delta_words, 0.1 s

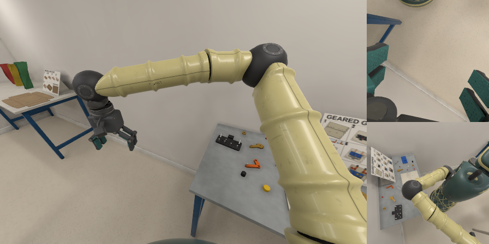R -253 343 338, 0 100 0, -100 0 4, 112. Base. Camera 576, 0 57 82, 100 0 0

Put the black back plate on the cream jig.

R right 0 tipaway 0 B501500428
